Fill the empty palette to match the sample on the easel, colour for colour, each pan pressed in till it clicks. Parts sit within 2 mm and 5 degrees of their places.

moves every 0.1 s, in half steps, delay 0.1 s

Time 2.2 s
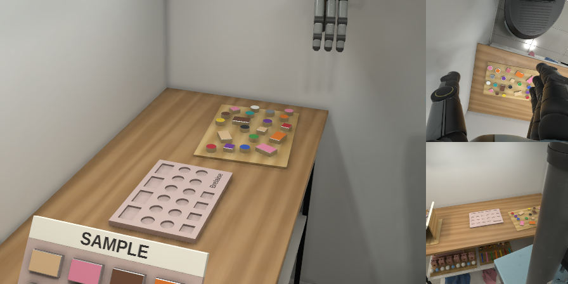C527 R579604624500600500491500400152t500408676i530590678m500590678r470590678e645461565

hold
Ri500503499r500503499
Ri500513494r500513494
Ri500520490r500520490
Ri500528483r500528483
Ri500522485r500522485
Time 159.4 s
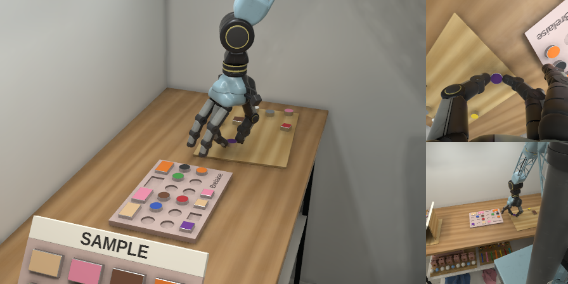C527 R513658567500600500414500450024t500474676i530600674m500521677r470600674e574491564

R440500385
R440500385
R440500387500498500500
R444502395
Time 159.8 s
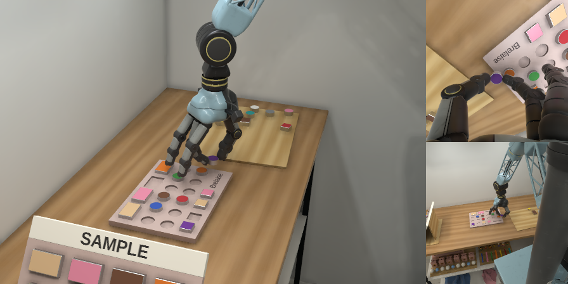C527 R501658543500600500414500448024t500474676i530600674m500521677r470600674e566494550

R451502407
R463500429500498502500
R476500451
R486498473
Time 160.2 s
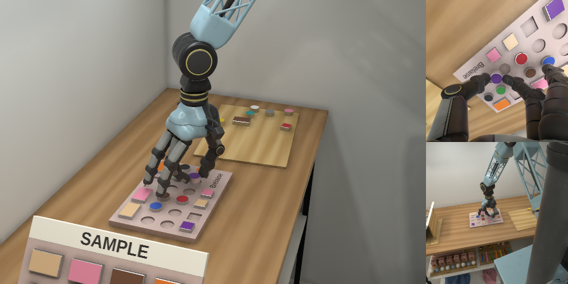C527 R491658524501600501415501447024t500474676i530600674m500521677r470600674e559498539

hold
hold
hold
hold
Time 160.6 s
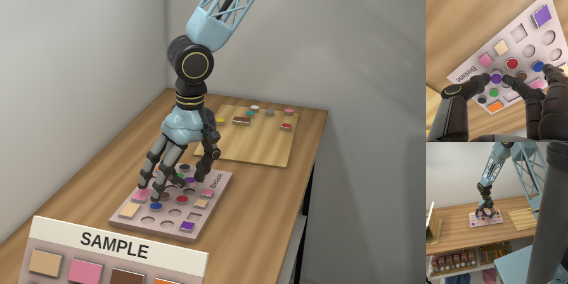C527 R489658520500600500415500447024t500474676i530600674m500521677r470600674e559499537

R500508500e494508511
R500518500e490514511
R500524500e487516504
R500520498t500503499m500496499e490514498
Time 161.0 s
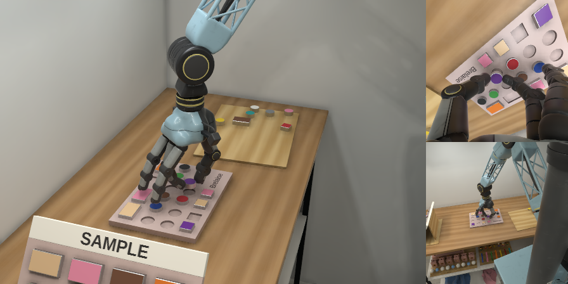C527 R489660520500600500415500447024t500474676i530600674m500521677r470600674e558500538

R500512500t500501500m500499500e494508499
R500504502t500499500m500501500e498502500
Re498500500
Rt500499500
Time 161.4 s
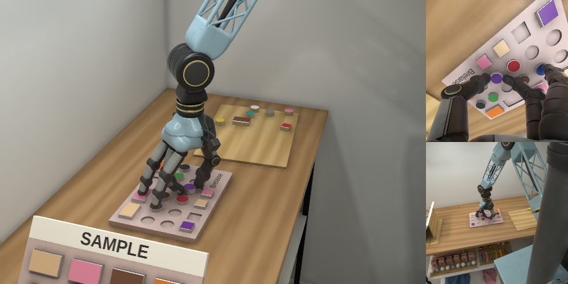C527 R489663520499600500415499447025t500474676i530600673m500522678r470601674e557502538

Rt500499500m500501500
Rt500498500m500502500
Rt500497500
Rt500498500
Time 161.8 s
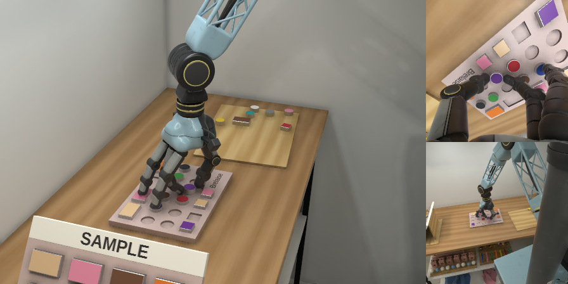C527 R489663520499600500415499447028t500473676i530600673m500524678r470601674e556501538

hold
Rt500501500
hold
R500500500
R500492500i500499501
R502484500500500498500
R515478509503500492500i500504498m500501500r500504498
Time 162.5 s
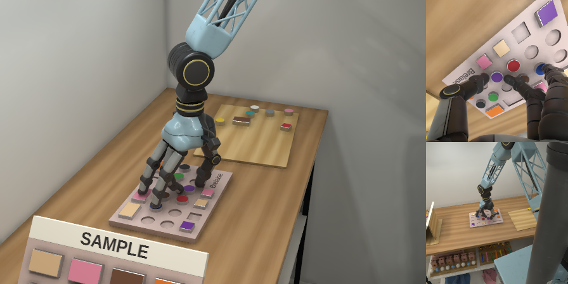C527 R489662520500600500415500447030t500472676i530600674m500525678r470600674e557501538

R526480516506500489500t500499500i500514491m500502500r500514492
R526498516506500489500i500518489r500516490
R516516511i500518488r500515490
R507526505503500496500i500512491r500511492
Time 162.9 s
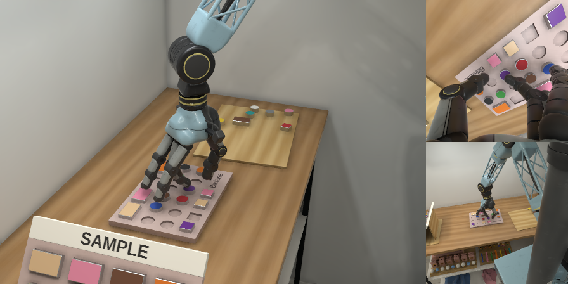C527 R493659523506600503416507447032t500471676i530614665m500526678r470614666e558499538

R504522503i500507494r500508493
R504520503m500502502
R506518503m500503503r500503497
Rr500505496
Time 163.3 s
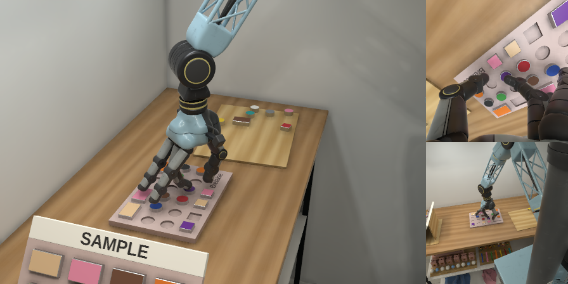C527 R493661523505600503416506447030t500471676i530623658m500524675r470620661e557500538

Rm500504504
R506514503i500501499m500505504
R506502503m500505505
R506490503m500506505
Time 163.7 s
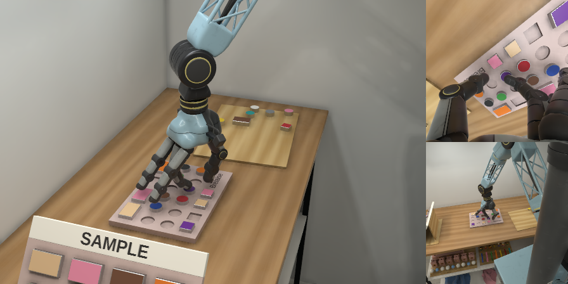C527 R493661523505600503416506447031t500471676i530624657m500525676r470624657e557500538

R505484507498502502500
R507484517494502509500m500504502
R518484550494502509500m500499499
R531488584497502506500m500497498
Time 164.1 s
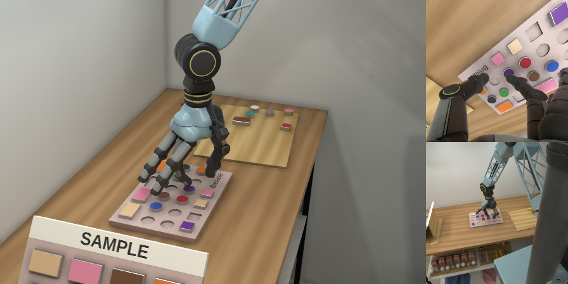C527 R495658526502600501415502447037t500471676i530624657m500531681r470625657e560497540

R538492610498504502500
R544492623498504502500m500498498
R547494630500506500500
R545496631500506500500
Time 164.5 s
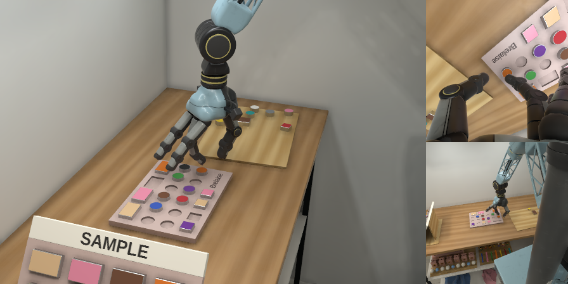C527 R503656548500600500414499449033t500471676i530624657m500527678r470625657e567493553

R545498629
R545500631500504498500
R547500632500506498500
R545502629500506500500
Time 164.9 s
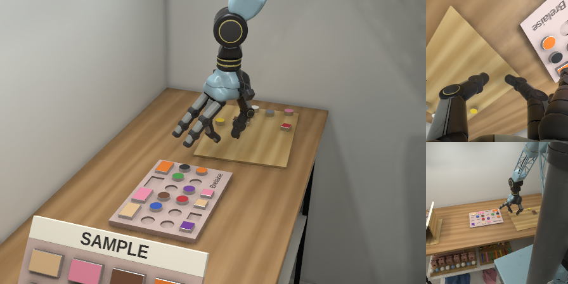C527 R512656575500600500412500452033t500471676i530624657m500527678r470625657e576491568

R545504629500504500500
R547506630500504500500
R545506629502506500500
R546506627502506500500
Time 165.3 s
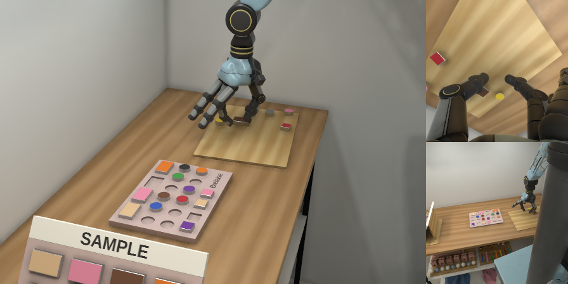C527 R521657602500600499411500455033t500471676i530624657m500527678r470625657e584493583

R541506616
R536508601500504500500
R524506573
R517504545
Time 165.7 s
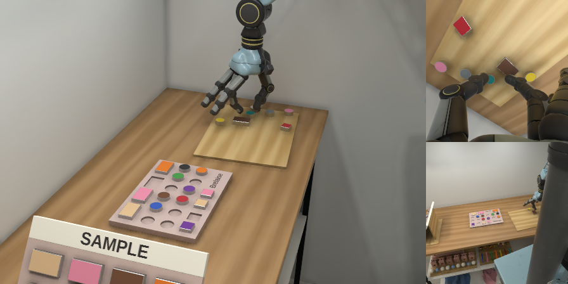C527 R529658625500600499409499458033t500471676i530624657m500527678r470625657e592496595

R509502520
hold
hold
hold
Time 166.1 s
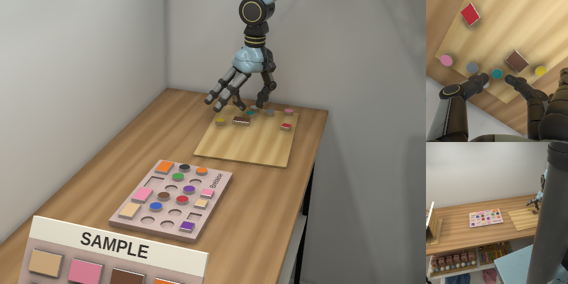C527 R531658629500600499409499458033t500471676i530624657m500527678r470625657e594498598

hold
R500504500
R500512498
R498522498
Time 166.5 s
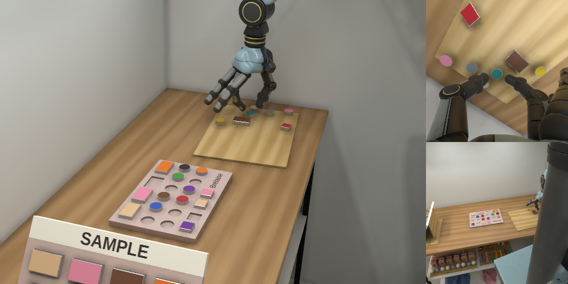C527 R531659629500600500409500458033t500471676i530624657m500527678r470625657e593498598

R498528500
R500524500
R502518500
hold
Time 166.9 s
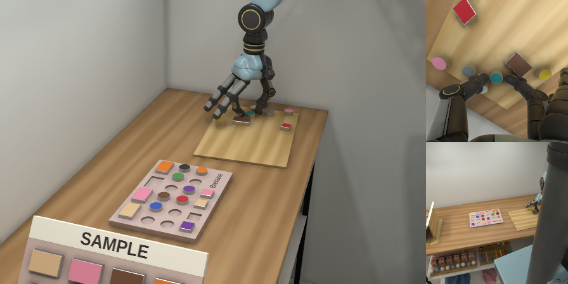C527 R531664629500600500409500458033t500471676i530624657m500527678r470625657e591501599

Rt500499500
hold
R500502500500500500500t500503500m500497500
Rt500504500m500496500
hold
R500502500500500500500t500504500m500496500
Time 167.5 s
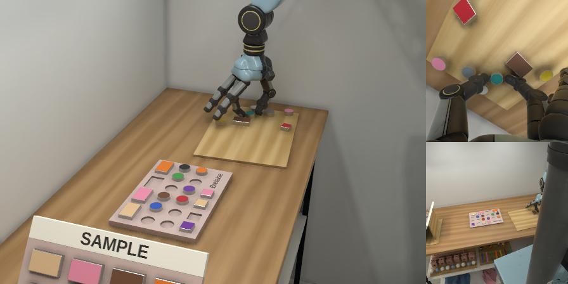C527 R531664629500600500409500458030t500472676i530624657m500525678r470625657e590501599

Rt500504500m500496500
Rt500504500m500496500
Rt500501500m500498500r500499500
Rt500504499i500496504m500494498r500496503
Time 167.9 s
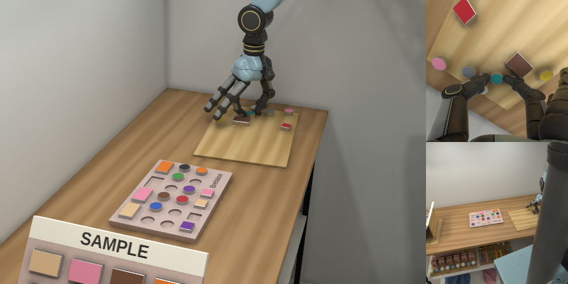C527 R531664629500600500409500458025t500474676i530624657m500522678r470625657e590501599

Ri500493506m500493497r500493506
Rt500505498i500493506m500492497r500492506
Ri500492506m500493498r500492506
Ri500492506r500492506
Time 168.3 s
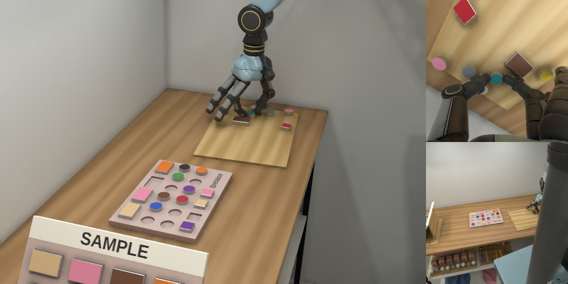C527 R531664629500600500409500458023t500475676i530618662m500521677r470617663e590501599

Rt500505499i500492506r500492505
R498500500i500492505r500492505
R498496500i500492505r500492505
R500488500i500493504r500494504
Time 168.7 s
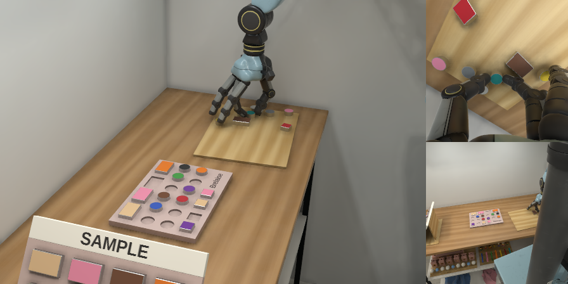C527 R531664629500600500409500458023t500475676i530609669m500521678r470608669e590501599

R502478500i500493504r500494504
R499472496
R494476487
R486482465500498500500
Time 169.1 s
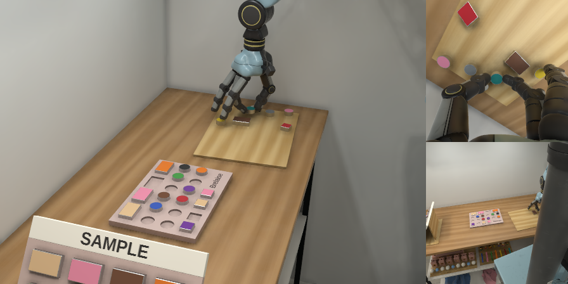C527 R530660628500600500409500458023t500475676i530602673m500521678r470601673e592499598

R476490435
R465496405500496500500
R456498387500494500500
R453500379500494498500
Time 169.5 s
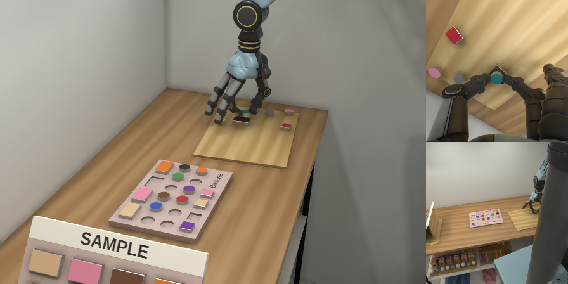C527 R525658614500600500410500456023t500475676i530601673m500521678r470601674e589495591

R454500375500494498500
R454500373500494500500e461494441
R452500374498494502500e463496441
R454500375498494500500e462500437
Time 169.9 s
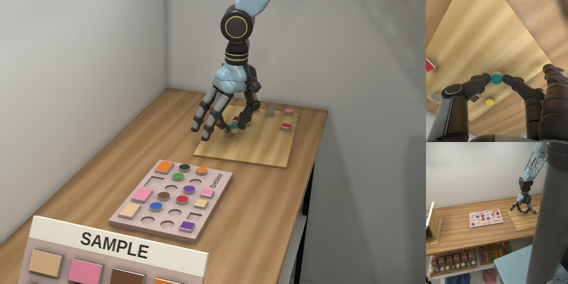C527 R516658588500600500412500453023t500475676i530601673m500521678r470601674e579493578

R452500374500494500500e461502433
R452500374500494500500
R452498374
R454500375498494500500
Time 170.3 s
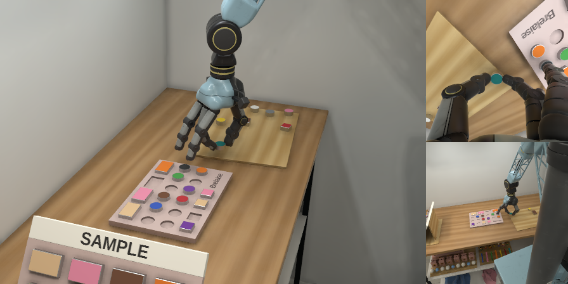C527 R506658562501600500414501449023t500475676i530601673m500521678r470601674e571493564

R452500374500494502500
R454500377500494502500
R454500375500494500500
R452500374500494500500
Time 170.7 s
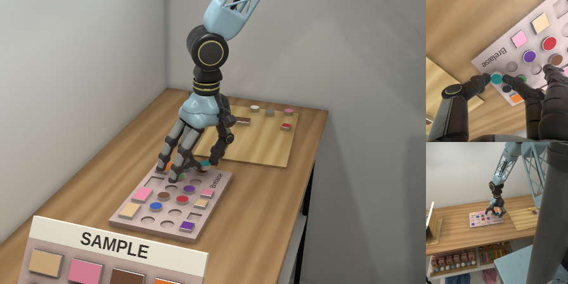C527 R496658536500600500416500446023t500475676i530601673m500521678r470601674e564495549

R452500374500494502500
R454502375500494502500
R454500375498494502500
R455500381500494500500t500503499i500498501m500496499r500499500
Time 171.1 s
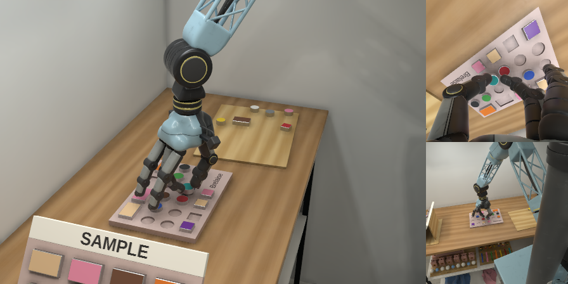C527 R487658510500600500418500443015t500478675i530601673m500516676r470601674e558500534

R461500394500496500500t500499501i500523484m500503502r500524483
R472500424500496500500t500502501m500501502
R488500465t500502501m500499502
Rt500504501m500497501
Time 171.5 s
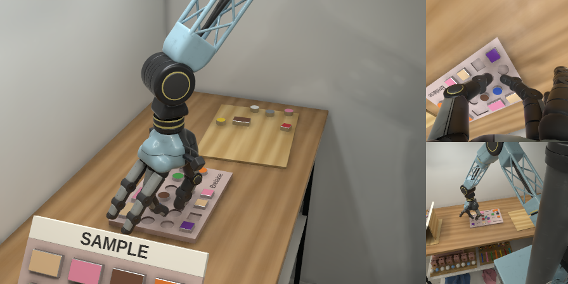C527 R480658491501600501420501440014t500479675i530621660m500517678r470621660e553505522

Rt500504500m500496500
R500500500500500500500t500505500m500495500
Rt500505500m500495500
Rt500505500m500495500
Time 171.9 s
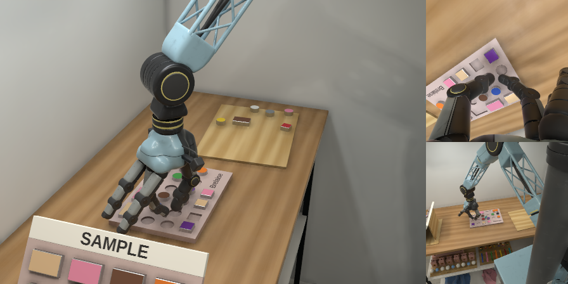C527 R480658491501600500420501440005t500484676i530624657m500512678r470624657e553506522

R500496500t500498500m500505500
R500486500t500493500m500509500
R502476502500502500500t500489500m500513500
R503476507500508500500t500488500m500513500
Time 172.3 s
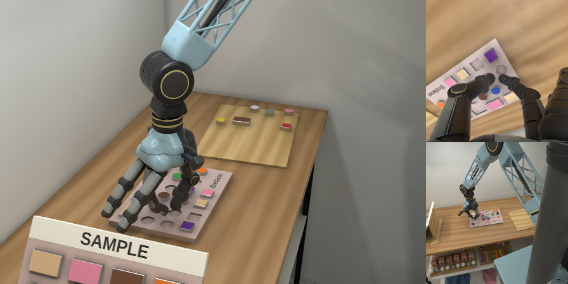C527 R480657491501600500420501440010t500483676i530624657m500515678r470624657e553505522

R504484511500516502500t500488500m500511500
R507492521500530502500
R509496532500546500500t500495500m500504500
R509496544500562500500
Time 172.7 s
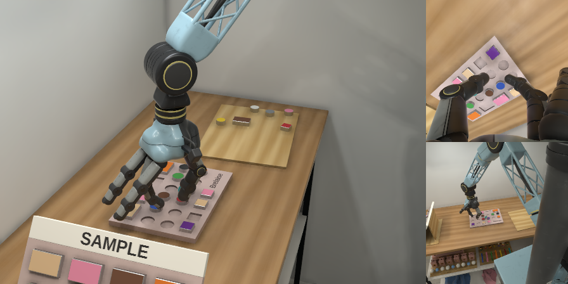C527 R481654494500600500412500453034t500470676i530624657m500527678r470624657e556502522

R512500549500570500500
R514500551500572500500
R514500551500572500500
R512498549500572500500
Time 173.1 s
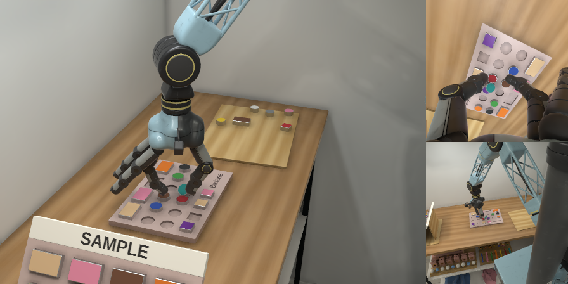C527 R483654504500600500400500501036t500469676i530624657m500528678r470624657e558499520

R512500549500570500500
R511500542500560500500
R511500534500548500500
R506498523500534500500
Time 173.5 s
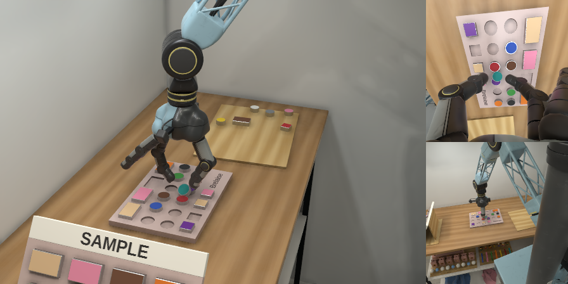C527 R485654514500600499412500547036t500469676i530624657m500528678r470624657e560497519

R504498515502520500500
R501500506
R500500502500502500500
hold
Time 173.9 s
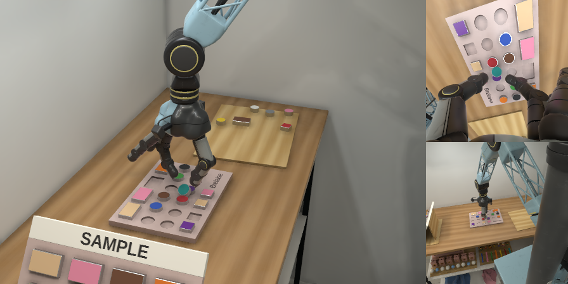C527 R486654516500600500418500558036t500469676i530624657m500528678r470624657e560496518

hold
R500506500500494500500t500501500m500499500
R500516500502490500500
R502530502502492498500
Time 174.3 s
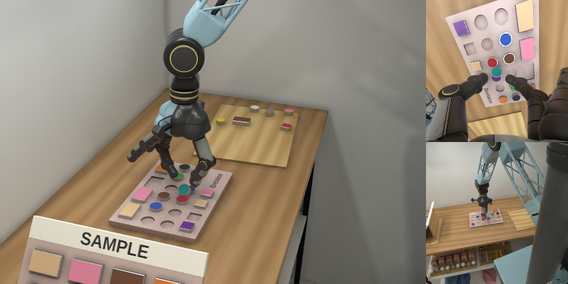C527 R486654516500600500417500556036t500469676i530624657m500528678r470624657e560496518

R502538500500496498500
R500536500
R500524500
R500512498
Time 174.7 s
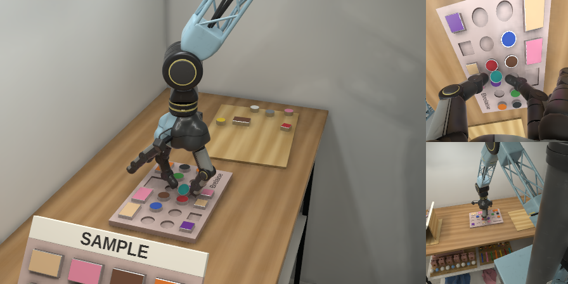C527 R486661516501600500416501554034t500470676i530624657m500528678r470624657e557501518

hold
hold
Rt500502500m500498500
Rt500505500m500495500
Rt500505500
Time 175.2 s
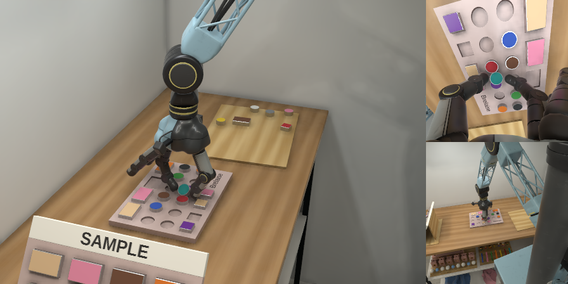C527 R486662516500600500416500554033t500471676i530624657m500527678r470624657e556502518

Rt500505500m500495500
Rt500505500m500495500
Rt500501500m500498500
Rt500503499i500497503m500494498r500497503
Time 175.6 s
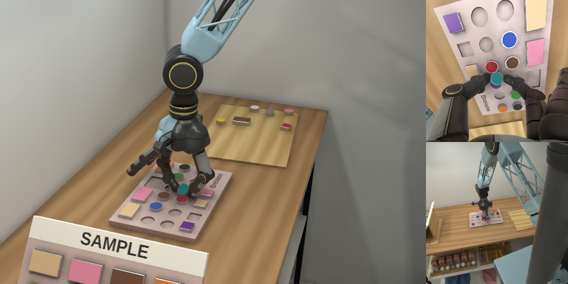C527 R486662516500600500416500554025t500475676i530624657m500523679r470624657e556502518

Ri500493506r500493506
Rt500505498m500492497
Ri500494505m500493498r500492506
Ri500494505r500492506
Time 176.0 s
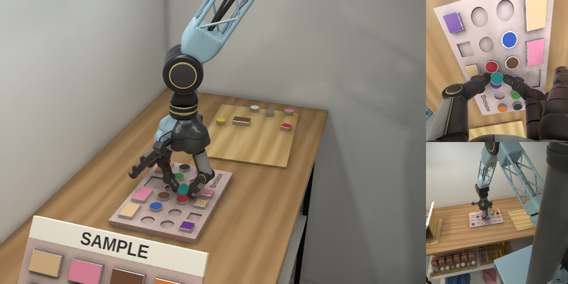C527 R486662516500600500416500554023t500475676i530618663m500522678r470618662e556502518

Ri500494504r500492506
Ri500497502r500492505
hold
R500496500i500497502
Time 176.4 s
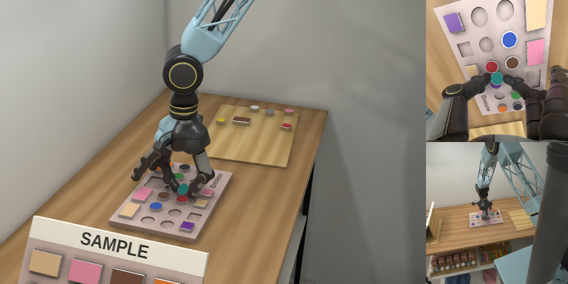C527 R486662516500600500416500554023t500476676i530612667m500522678r470609669e556502518

R500490500r500498501
R502484500
R500482500500498502500
R497484491500492502500i500498501
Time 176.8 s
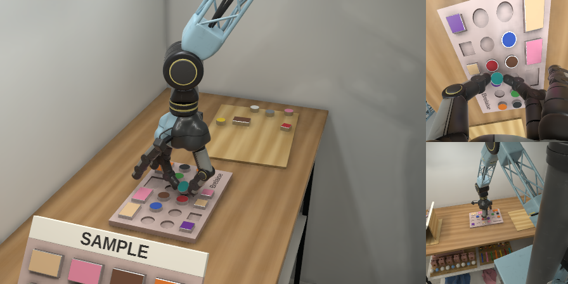C527 R486660516500600500416500554023t500476676i530610669m500522678r470606670e557500518

R493486481498486502500
R487490455494470501500
R479494434491454503500i500498501
R472498412487438504500
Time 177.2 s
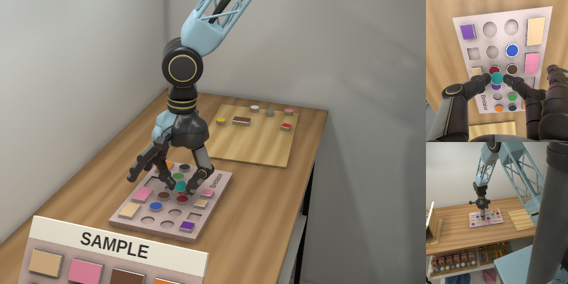C527 R484657510499600497408500540023t500476676i530608670m500522678r470606670e558499519

R470500400483430503500
R469502395482426501500
R465502393482426499500
R465502391482426497500
